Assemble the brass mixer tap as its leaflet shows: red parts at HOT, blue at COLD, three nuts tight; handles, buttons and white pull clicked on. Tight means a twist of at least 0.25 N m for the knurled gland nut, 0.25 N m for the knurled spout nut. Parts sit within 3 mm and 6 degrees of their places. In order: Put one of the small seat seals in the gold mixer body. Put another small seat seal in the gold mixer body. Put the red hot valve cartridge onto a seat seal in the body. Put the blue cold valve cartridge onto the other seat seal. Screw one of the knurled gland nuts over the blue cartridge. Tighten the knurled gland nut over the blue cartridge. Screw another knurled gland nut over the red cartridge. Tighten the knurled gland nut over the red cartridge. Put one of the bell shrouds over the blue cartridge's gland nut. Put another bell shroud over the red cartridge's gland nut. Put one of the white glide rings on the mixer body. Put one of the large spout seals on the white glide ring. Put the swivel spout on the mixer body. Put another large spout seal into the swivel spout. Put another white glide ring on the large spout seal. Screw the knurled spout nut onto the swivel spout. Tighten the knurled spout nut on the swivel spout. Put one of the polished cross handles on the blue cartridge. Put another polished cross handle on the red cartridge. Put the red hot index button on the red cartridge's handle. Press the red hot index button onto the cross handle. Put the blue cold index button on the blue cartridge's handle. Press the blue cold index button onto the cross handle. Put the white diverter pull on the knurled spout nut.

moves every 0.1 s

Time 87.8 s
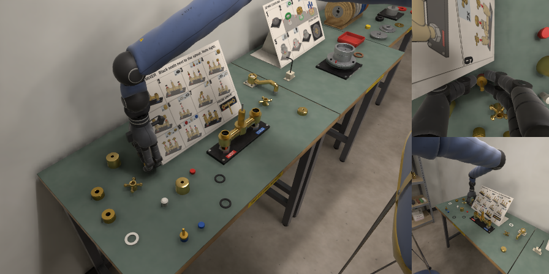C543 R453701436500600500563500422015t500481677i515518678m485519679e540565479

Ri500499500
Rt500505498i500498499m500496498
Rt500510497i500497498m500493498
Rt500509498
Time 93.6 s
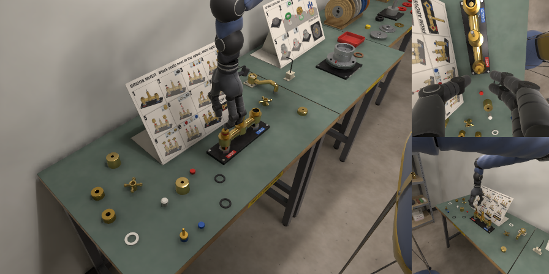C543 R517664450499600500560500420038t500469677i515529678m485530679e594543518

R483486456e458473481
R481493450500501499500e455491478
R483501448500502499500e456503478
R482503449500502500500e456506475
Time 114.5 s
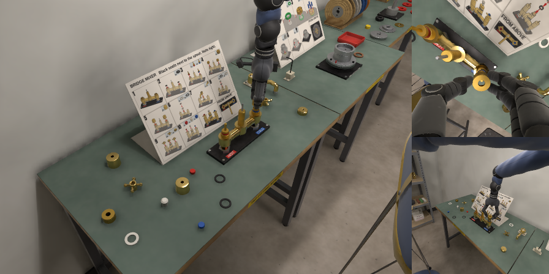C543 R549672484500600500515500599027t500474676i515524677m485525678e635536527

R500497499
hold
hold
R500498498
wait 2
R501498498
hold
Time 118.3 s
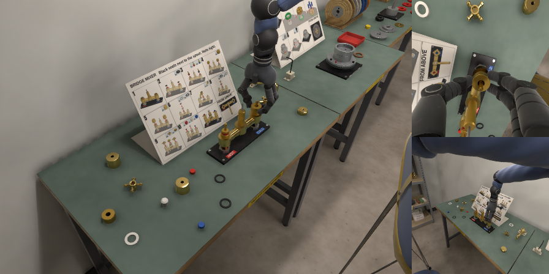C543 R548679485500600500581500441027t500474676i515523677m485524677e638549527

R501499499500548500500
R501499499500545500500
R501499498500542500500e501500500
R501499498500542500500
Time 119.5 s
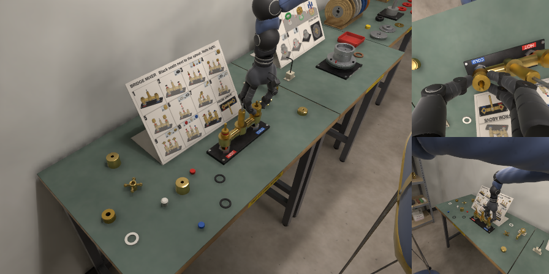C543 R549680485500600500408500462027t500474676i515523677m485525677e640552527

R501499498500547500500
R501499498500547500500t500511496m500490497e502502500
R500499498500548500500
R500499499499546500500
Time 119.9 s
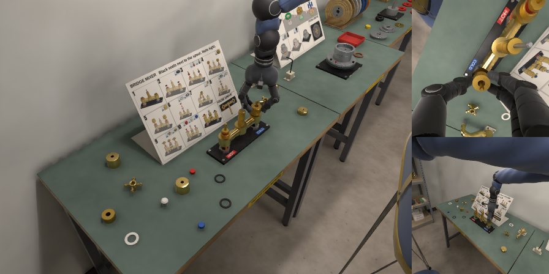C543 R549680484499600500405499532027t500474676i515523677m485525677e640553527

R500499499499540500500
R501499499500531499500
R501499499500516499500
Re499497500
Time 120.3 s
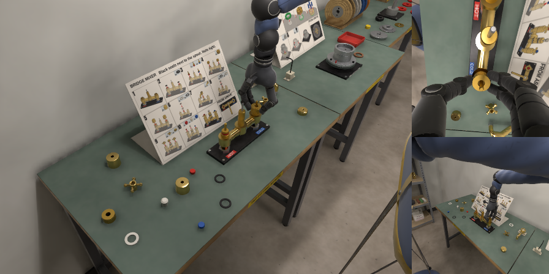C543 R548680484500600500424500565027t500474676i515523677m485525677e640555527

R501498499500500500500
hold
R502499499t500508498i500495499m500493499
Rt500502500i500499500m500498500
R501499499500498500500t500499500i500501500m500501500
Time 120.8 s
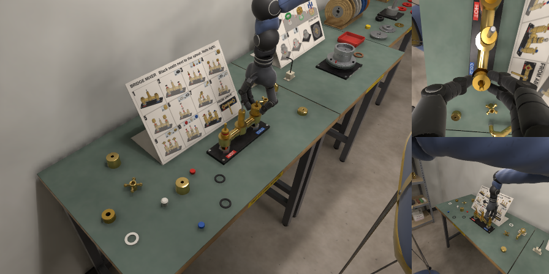C543 R549680484500600500423500564029t500473676i515524677m485525678e640554527

R501499499500493500500t500498500i500502500m500502500
R501499499500486500500t500497500i500503500m500503500
R501499499500473500500t500497500i500503500m500503500
R501499499501462500500
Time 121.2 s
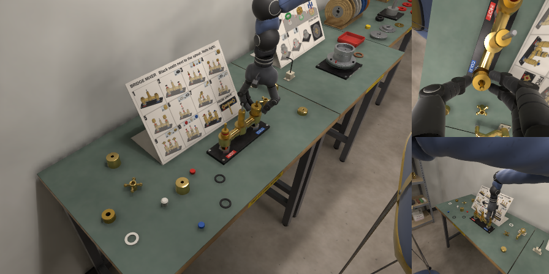C543 R549680485500600500408500538035t500470676i515528678m485528678e641554527

R501498499501457500500e499496500
R501498499500455500500
R500498499500454500500i500501500
R500499499501454500500t500499500i500502500m500501500e498497500
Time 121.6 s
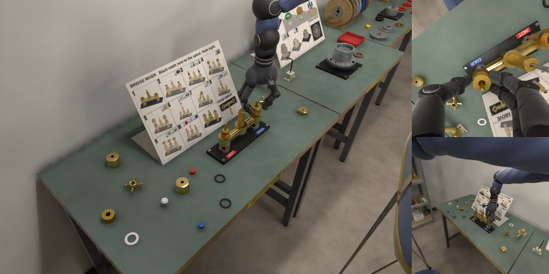C543 R549680485500600500404500470037t500469676i515529678m485529678e640553527

R500498499501454500500
R500498500500454500500t500499500i500502500m500501500
R501499500500454500500t500499500m500501500e500496500
R500499499501454500500
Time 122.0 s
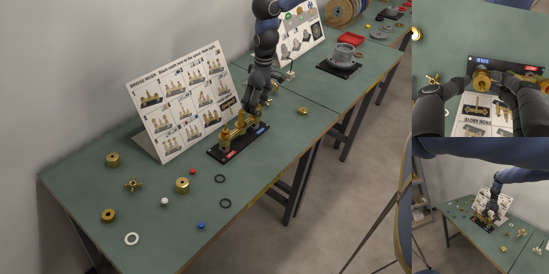C543 R549680485500600500446500416040t500468676i515531678m485530678e639551527

R499498499501453500500
R500498499500452500500e500497500
R499498499500452500500
R499498498501452501500
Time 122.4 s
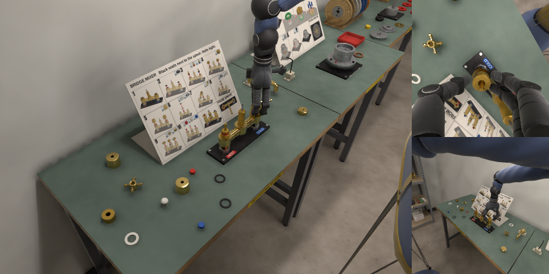C543 R548680485500600500516500401040t500468677i515531678m485531678e638549527

R500499498501452501500e500496500
R500498498500452500500
R499498498500453500500
R499499498501453500500e498498500
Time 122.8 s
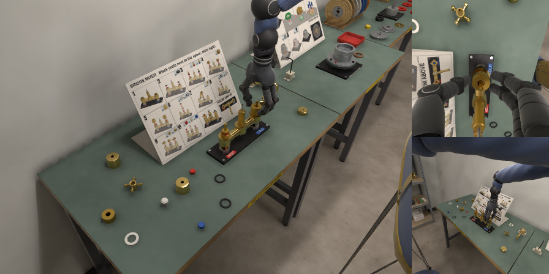C543 R548680485500600500572500431040t500468677i515531678m485531678e637548527

R500499498501452500500
R500498498500452500500e498495500
R500498498500452500500
R500498498501452501500e499494501
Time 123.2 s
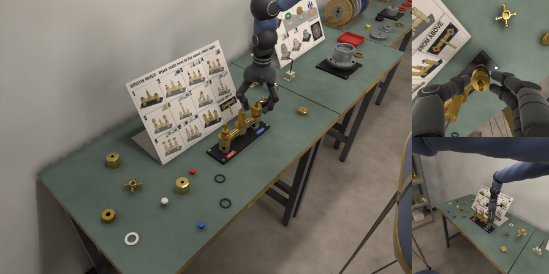C543 R548680485500600500600500506040t500468677i515531678m485531678e635546527

R500498497501452501500
R500498497500452500500
R501499497500452500500
R501499498500453500500e499496500
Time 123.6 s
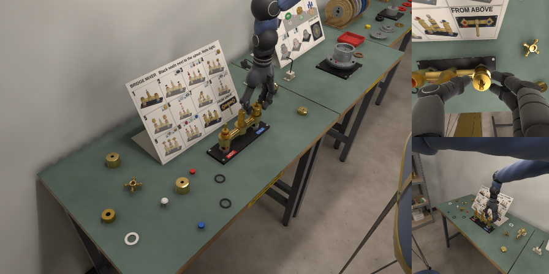C543 R548680484500600500570500571040t500468677i515531678m485531678e635544527

R501499498501452500500
R500498498501452500500
R501498498500455500500e499495500
R501498498500459500500
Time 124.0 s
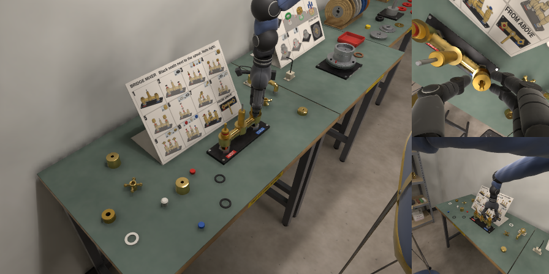C543 R548680484500600500508500600040t500468677i515531678m485531678e633541527

R501498498500471500500
R501499499500487500500
hold
hold
hold
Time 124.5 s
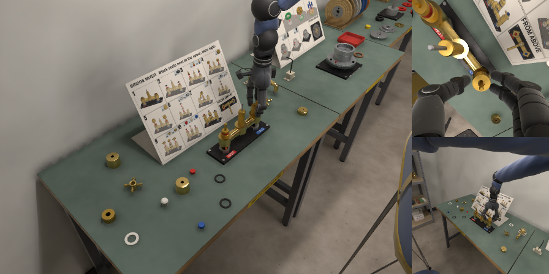C543 R548680484500600500489500599040t500468677i515531678m485531678e633541527

Rt500505500i500496500m500496500
hold
Rt500505500m500496500
R501498498500501500500t500504500i500496500m500496500
R500498498500503500500i500496500m500496500
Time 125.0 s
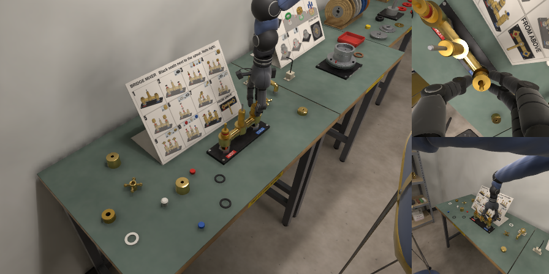C543 R548680484500600500489500599031t500473677i515527678m485527678e633541527

R500499498500506500500t500503499i500499500m500498500
R500499498500516500500t500510497i500494498m500493498
R500499499500527500500t500517494i500489497m500487496e502503500
R500499499500538500500i500488496m500486495
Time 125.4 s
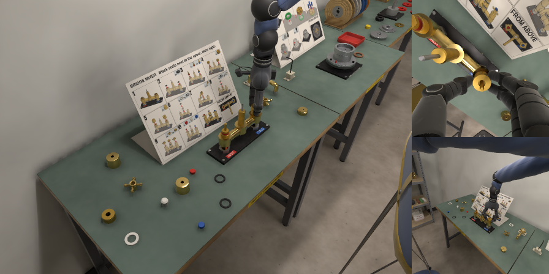C543 R548680484500600500513500599028t500475676i515525677m485526678e633541527

R500498499500544500500t500516494i500488497m500486496
R500498499500546500500t500515495i500489497m500487496e503505500
R501498499500547500500t500514495i500490497
R501498499500547500500m500489496
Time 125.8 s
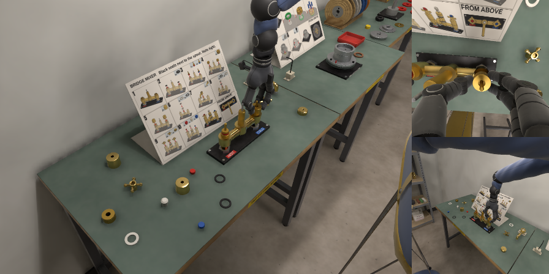C543 R548680485500600500574500568027t500475676i515525677m485526678e634543527

R501498499500547500500t500513496i500491498m500489497e503505500
R501498499500547500500
R501498499500547500500
R502498499499547500500t500512496m500490497e505505500
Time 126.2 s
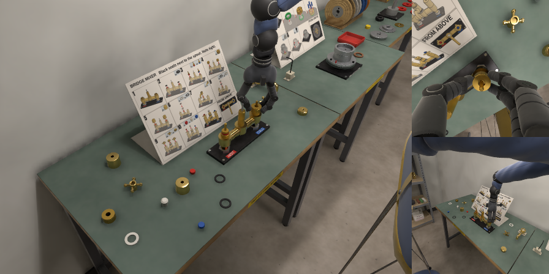C543 R548680485500600500599500512027t500475676i515525678m485526678e636546527

R502498499499547500500i500492498
R502498499500547499500t500512496i500493498m500491498
R502499499500547499500t500511496i500494498m500492498e502505500
R502499498500547500500
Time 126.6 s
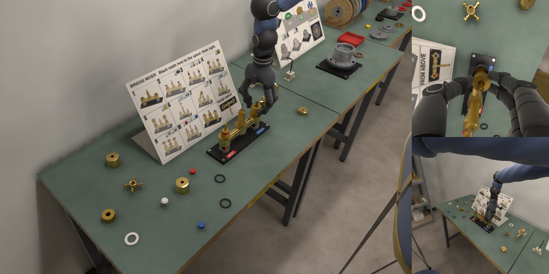C543 R548680485500600500582500443027t500475677i515524678m485525678e637548527

R502498498500547500500e503503500
R502498498500547500500
R501498498499547500500
R502498498499547500500e505504500
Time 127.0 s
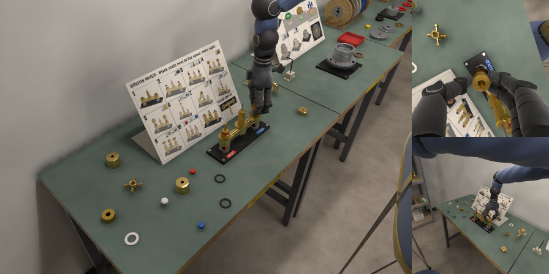C543 R548680486500600500516500401028t500474676i515524678m485525678e638550527

R502498498500547500500
R501498498500547500500m500491497
R501498497500547500500e503504500
R501498497500547500500
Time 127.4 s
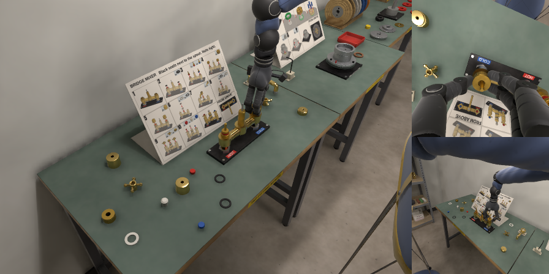C543 R549680485500600500447500415028t500475676i515524678m485525678e639551527

R501498498499547500500i500493498
R501498498499547500500e504503500
R501498498500547500500
R500498497500547500500
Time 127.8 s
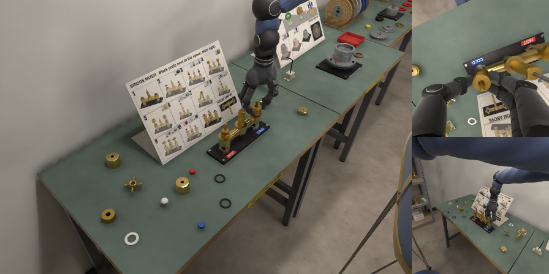C543 R549680485500600500404500471028t500475676i515525678m485526678e640552527

R500498498500547500500e503504500
R500498498500543500500
R500498498500537500500
R500498498500525500500
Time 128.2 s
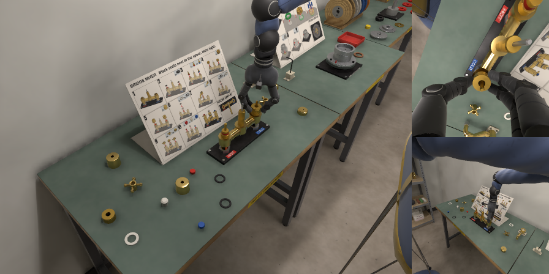C543 R549680484500600500406500534028t500475676i515525678m485526678e640554527

R500498499500510500500
R501498499500502500500
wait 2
Rt500505499i500496499m500495499
Rt500499500i500501500m500501500
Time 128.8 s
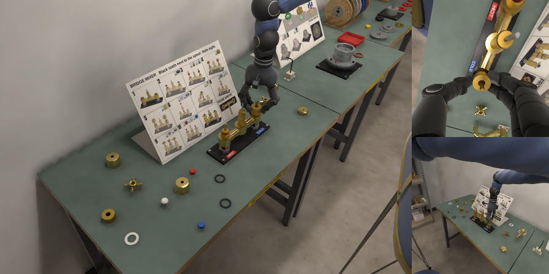C543 R549680484500600500410500543028t500475676i515525678m485526678e640555527

R500498499500496500500t500498500i500502500m500502500
R501498499500492500500t500497500i500503500m500503500e501498500
R501499499500482500500t500497500i500504500m500504500
R500499499500468500500t500497500m500504500
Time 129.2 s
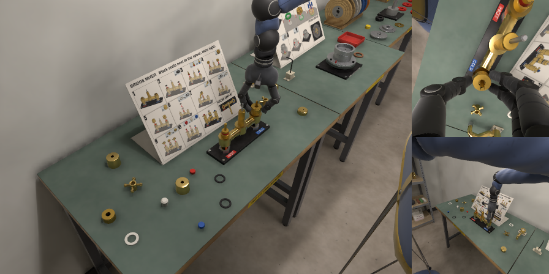C543 R549680485500600500406500534033t500472677i515528678m485528678e640554527

R500499499500459500500t500497500m500502500e501495501
R500498499501455501500
R500498499501453501500t500498500i500501500
R501498499500453500500
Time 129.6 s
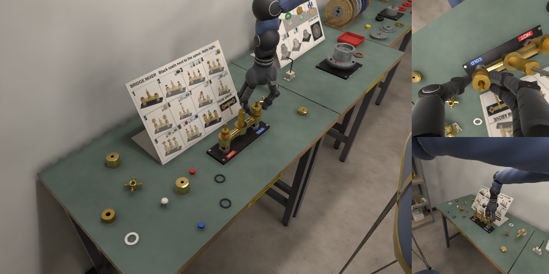C543 R549680485499600500407499463039t500468677i515530678m485531678e640553527

R501498499500453500500e500496500
R500498500501453500500
R500499499501453500500
R499499499501452500500e498497500
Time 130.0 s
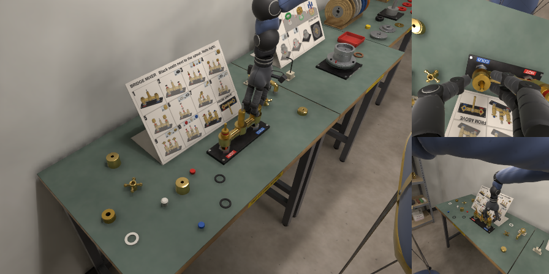C543 R549680485500600500454500411040t500468677i515531678m485531678e639551527

R499498499501452500500
R499498499500453500500e498495500
R500499498500453500500
R500498499501453500500
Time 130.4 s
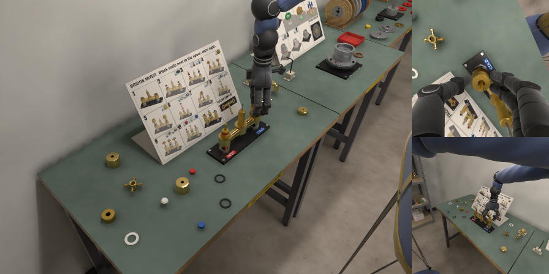C543 R548680485500600500525500403040t500468677i515531678m485531678e638549527

R500498498501453500500e498497500
R499498498500453500500
R499499498500453500500e498496500
R500499498500453500500
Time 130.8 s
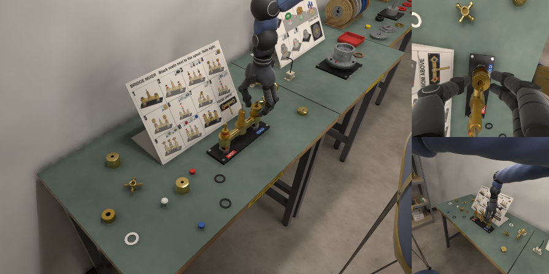C543 R548680485500600500577500436040t500468677i515531678m485531678e636547527

R499498498500453501500
R500498498501452501500e500495500
R501498498501452500500
R501498497500453500500
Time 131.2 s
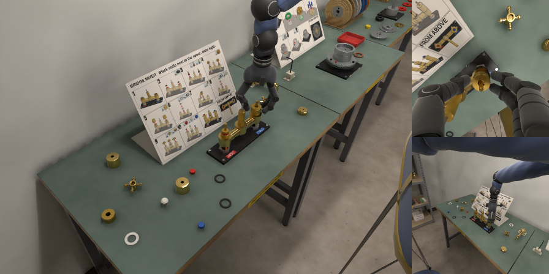C543 R548680485500600500599500513040t500468677i515531678m485531678e635545527

R500499497500453500500e499497500
R500499498501453500500
R500498498501453500500e498496500
R501498497500453500500
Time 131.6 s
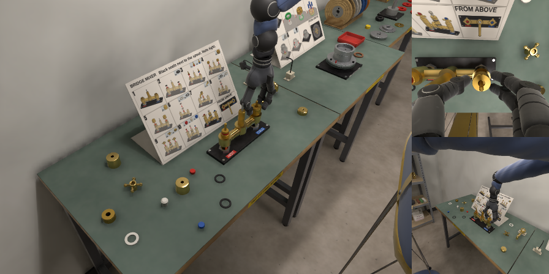C543 R548680485500600500566500575040t500468677i515531678m485531678e634543527

R501498497500453500500e500496500
R501499498500454500500
R501499499500458500500e500496500
R501498499500468501500
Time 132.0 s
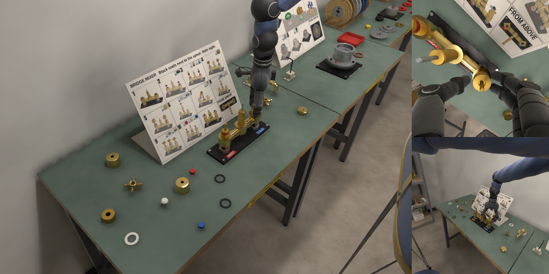C543 R548680484500600500511500599040t500468677i515531678m485531678e633541527

R501498498500484501500
hold
hold
hold
Rt500505500i500495500m500494500
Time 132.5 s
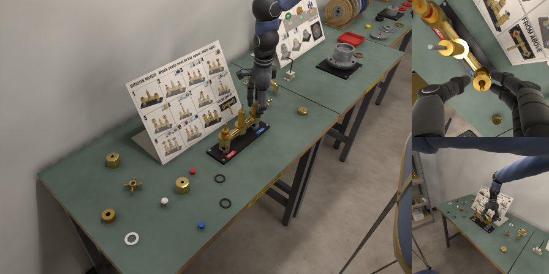C543 R548680484499600500489500599040t500468677i515531678m485531678e633541527

hold
Rt500505500i500495500
Rt500501500i500499500m500499500
R500498498500502500500t500504499i500497499m500496499
